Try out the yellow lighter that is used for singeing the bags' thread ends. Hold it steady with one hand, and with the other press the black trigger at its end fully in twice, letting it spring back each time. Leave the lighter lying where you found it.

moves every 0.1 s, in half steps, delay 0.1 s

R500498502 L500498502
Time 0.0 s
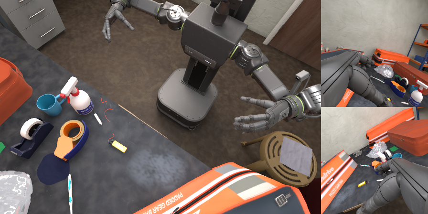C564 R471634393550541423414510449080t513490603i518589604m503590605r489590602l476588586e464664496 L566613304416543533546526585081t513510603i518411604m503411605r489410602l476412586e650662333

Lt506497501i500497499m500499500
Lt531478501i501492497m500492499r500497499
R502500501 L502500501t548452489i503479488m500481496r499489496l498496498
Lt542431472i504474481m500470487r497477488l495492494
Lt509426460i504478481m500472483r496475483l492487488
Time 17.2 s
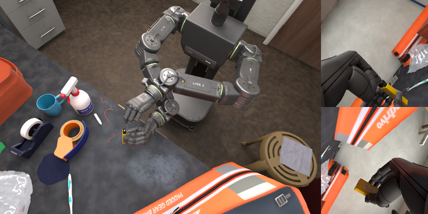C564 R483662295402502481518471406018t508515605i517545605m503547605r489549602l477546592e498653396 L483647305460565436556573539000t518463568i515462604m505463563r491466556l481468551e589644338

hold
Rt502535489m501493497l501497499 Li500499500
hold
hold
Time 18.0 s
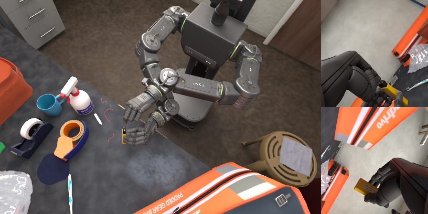C564 R483662295402502481518471406018t510516605i517546605m504547605r489548602l478545592e498653396 L483647305460565436556573539000t518463568i515461604m505463563r491466556l481468551e589644338

L498498499
Rt503534488l500497499 L498504499
L499512496e498502500
L499518496i500499501
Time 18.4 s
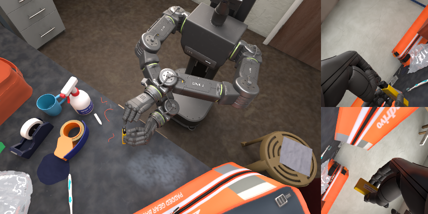C564 R483662295402502481518471406018t511516605i517546605m504547605r489548602l477545592e498653396 L482648304460565436556573539000t518463568i515462604m505463563r491466556l481468551e589644338

L501518496
L501516496
L501516496
Rt502537486i499480490m500491496 L501516494
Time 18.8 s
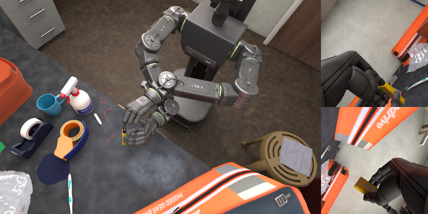C564 R483662295402502481518471406018t513517605i517547606m504548605r489548602l477544591e498653396 L482650304460565436556573539000t518463568i515460604m505463563r491466556l481468551e589645338

Rt502540483i499477489m500490495r501497499 L502518493
Rt502542480i498475487m500488494r501496499 L502516491
Rt501542481 L502516491i499501500
Rt500540481r500495498 L502516489
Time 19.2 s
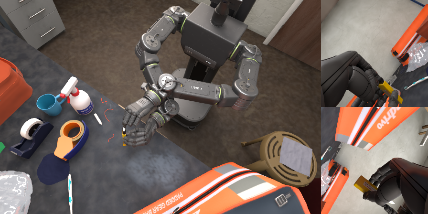C564 R483663295402502480518471406017t515519605i518549606m505549606r490549603l478542591e498653396 L482652303460565436556573539000t518463568i514458605m505463563r491466556l481468551e589646337

Rr500494498
hold
hold
L501512494
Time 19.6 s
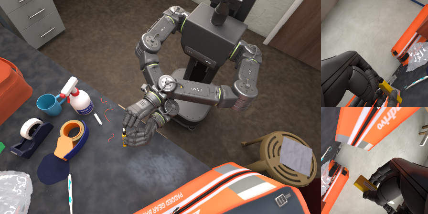C564 R483663295402502480518471406017t515519605i519549606m505549606r489548603l478542591e498653396 L482653303460565436556573539000t518463568i514459605m505463563r491466556l481468551e589647337

hold
hold
L502512493
Li500501500
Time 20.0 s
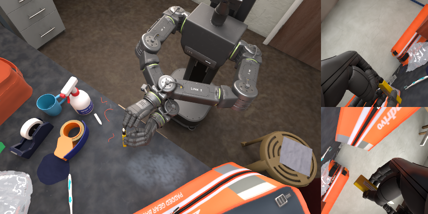C564 R483663295402502480518471406017t516519605i519549606m505549606r489548603l478542591e498653396 L482653302460565436556573539000t518463568i514459605m505463563r491466556l481468551e589647337

Rt498539482i497473485r501493497
Li500502499
L501508494
L501498498i500503499
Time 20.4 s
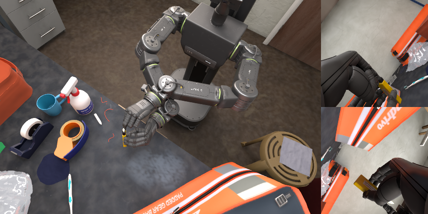C564 R483663295402502480518471406017t516519605i518549606m506549606r490548603l478542591e498653396 L482653302460565436556573539000t518463568i514458605m505463563r491466556l481468551e589647337

L501486504i500501500
L503468512i500502500
L505450519i500503499
R499498504499502494500 L513426528501500498500i500503499e503456514
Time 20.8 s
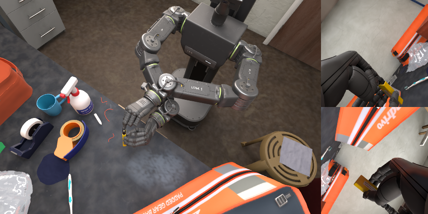C564 R483662295402502481518471406017t514518605i518548606m505548606r490548603l478542591e498653396 L482648304460565436556573539000t518463568i515460604m505463563r491466556l481468551e589644338

R497506505498502484500t497534487i498478489m499489494r501495498l500501501 L528412530507500496500i500501500e518444514
R495514503496506468500t496530490i498480491m499490495 L567418521521500493500i500499500
R491522504495508454500 L606434506536498487500
R488530503496510439500t499532489i498482492l500499500 L632444495547500483500
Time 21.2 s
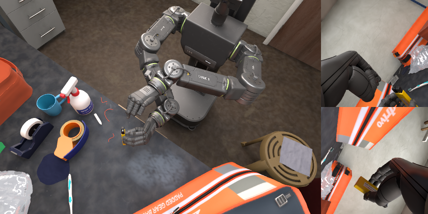C564 R482664296402514483512468406018t511517605i518547606m505548605r490549603l478543592e498654396 L490636308462571441558568545000t518463568i515462604m505463563r491466556l481468551e597635338

R486536503494510432500 L640450491551500482500
R482538504493512428500t503534489i498485493m499492496 L631454496547500483500i500499500e580472497
R481542505493512426500 L615462497541500484500e570464508
R479544505493512426500 L584470498532500486500i500499500e553462516
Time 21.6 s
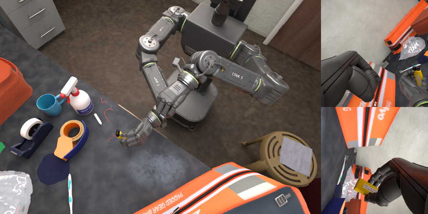C564 R480672296416552488490464407018t510516605i515547605m504548605r490549603l478542592e498657396 L514628307471589464564546562000t518463568i515462604m505463563r491466556l481468551e613630337

R477544506493512426500t504533488i502482491 L555480499520500491500i500499500e534468514
R477546506493512426500 L529488499511500495500e514482509
R477548506493512426500r500496498l499500500 Li500499500e505492505
R477552508493512426500i498483493
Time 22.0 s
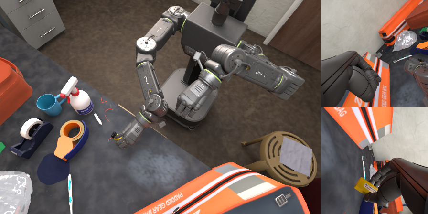C564 R476683296453588490465471411018t511516605i519546605m503547605r490548602l478542592e496660396 L524625306475594476566535567000t518463568i515463604m505463563r491466556l481468551e618625339

R475554508493512426500
R475554508493512428500 Li500499500
R477554508494512432500
R483552506493510446500
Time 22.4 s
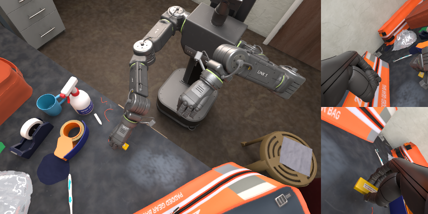C564 R474692297490599488450485415018t511516605i520546606m503547605r490548602l477542591e495664397 L524625306476594476566534567000t518463568i515463603m505463563r491466556l481468551e618625340

R489550505495508460500t504534489l500499500
R493540506497504478500
R497530505
hold
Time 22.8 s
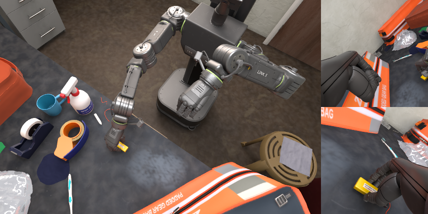C564 R472701297513598486444495417018t512516605i520546606m503547605r490548602l477541591e496667396 L524625306476594476566534567000t518463568i515463603m505463563r491466556l481468551e618625340

hold
Rt504537486i496481490m501491496l500501500
Rt504541483i496479488m501490495r501495498
Rt505543481i496477487m501489495
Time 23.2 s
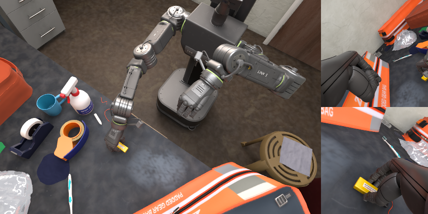C564 R472701297513598486444495417018t513517605i519547606m504548605r490548602l477541591e496667396 L524625306476594476566534567000t518463568i515463603m505463563r491466556l481468551e618625340

Ri498476487
Rm500489494
hold
L499500504
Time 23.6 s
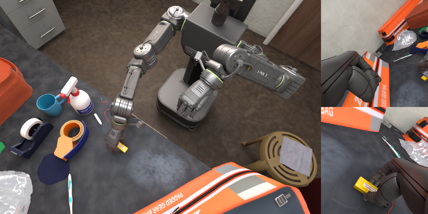C564 R472702297513598486444495417018t513517605i517547606m504548605r490548602l477541591e496667396 L524625306476594476566534567000t518463568i515463603m505463563r491466556l481468551e618625340

hold
hold
L499498502
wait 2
Rt502523494i499487495m500494498r500497499
Rt499500500i500499500m500499500r500499500l500500501
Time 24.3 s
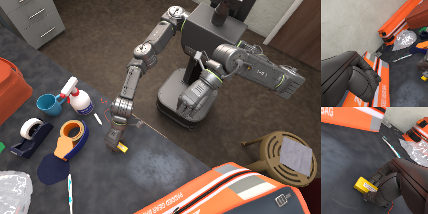C564 R472702297513598486444495417018t513517605i517548606m504548606r490548602l477541591e496667396 L524625306476594476566534567000t518463568i515463603m505463563r491466556l481468551e618625340

Rt500499500i500501500m500501500r500501500l500501500
Rt500499500i500501500m500502500r500502500l499502500
Rt500499499i500502499m500502499r500503500l500503500
Rt500498499i500502499m500503499r500503500l499504500
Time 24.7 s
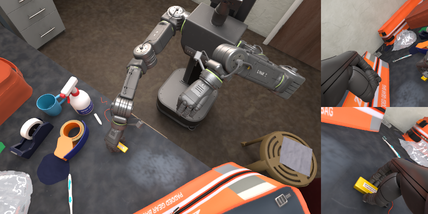C564 R472702297513598486444495417023t513514605i517550606m504550605r490550602l477542591e496668396 L523625306476594476566534567000t518463568i515463603m505463563r491466556l481468551e617625340

Rt500496499i500512499m500509500r500508500l499515501
Rt500494500i500515500m500514501r500511500l501524501
Rt500491500i500518500m500517500r500514500l503532500
Rt500488500i500517500m500518500r500517500l500524499
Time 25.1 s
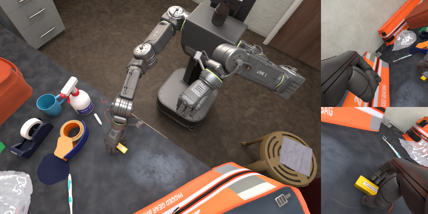C564 R472702297513598486444495417042t513509604i517565606m504563605r490562603l478565592e496668396 L523625306476594476566534567000t518463568i515463603m505463563r491466556l481468551e617625340

Rt500483500i500517500m500518500r500520500l500516497
Rt500479497i500516500m500519500r500517500l499510496
Rt500483495i500511499m500515499r500514499l499509496
Rt500495498i500507498r500509499l499507496
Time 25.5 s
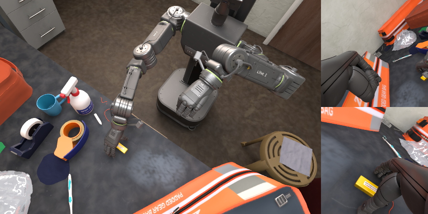C564 R472702297513598486444496417080t513486602i517586605m504588605r490586602l477585587e496668396 L523625306476594476566534567000t518463568i515463603m505463563r491466556l481468551e618625340

Rt500502501m500503500r499506499l499504498
hold
Rt500503501
hold
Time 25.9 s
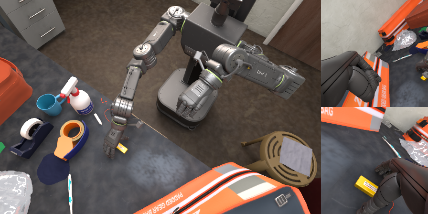C564 R472702297513598486444495417080t513490603i517589604m504590605r489590602l476588586e496668396 L523625306476594476566534567000t518463568i515463603m505463563r491466556l481468551e618625340

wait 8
R503496503
hold
R503490505
R501482506
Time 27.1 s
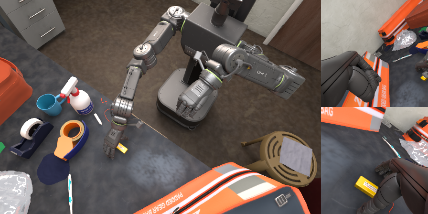C564 R472702297513598486444495417080t513490603i517589604m504589605r489590602l476588586e496667396 L523625306476594476566534567000t518463568i515463603m505463563r491466556l481468551e618625340

R502464510498500500500
R504442516496500501500
R509420529490500502500e442482534
R517402547484500504500
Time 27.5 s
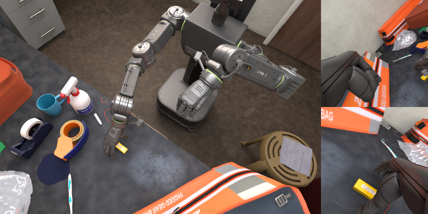C564 R473694298512598484444494418080t513490603i517589604m504589605r489590602l476588586e491665399 L523625306476594476566534567000t518463568i515463603m505463563r491466556l481468551e618625340

R524404564479500507500
R526418574474500510500
R525444570474500510500
R519470555477498508500
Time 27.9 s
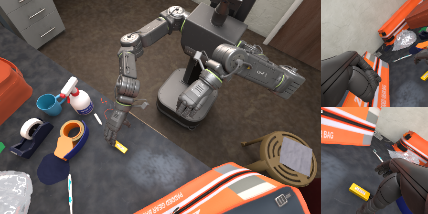C564 R476678308507595471444479420080t513490603i517589604m504589605r489590602l476588586e475666413 L523625307476594476566534567000t518463568i515463603m505463563r491466556l481468551e618625340

R513488536484498504500
R507496519
hold
hold
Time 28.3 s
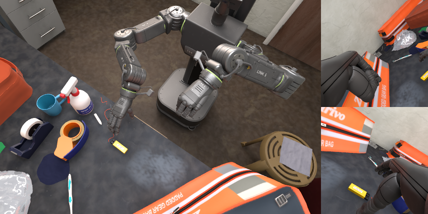C564 R478676314504592462445470422080t513490603i517589604m504589605r489590602l476588586e471668419 L523625306476594476566534567000t518463568i515463603m505463563r491466556l481468551e618625340

hold
hold
hold
hold
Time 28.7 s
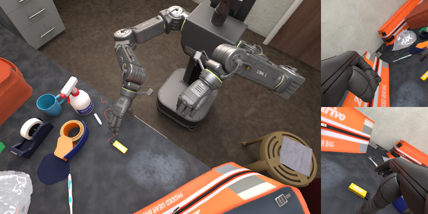C564 R478676314504593462445471422080t513490603i517589604m504589605r489590602l476588586e471668419 L523625306476594476566534567000t518463568i515463603m505463563r491466556l481468551e618625340

hold
hold
hold
hold
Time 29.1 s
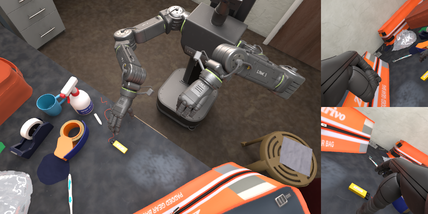C564 R478676314504593462445471422080t513490603i517589604m504589605r489590602l476588586e471668418 L523625306476594476566534567000t518463568i515463603m505463563r491466556l481468551e618625340

done
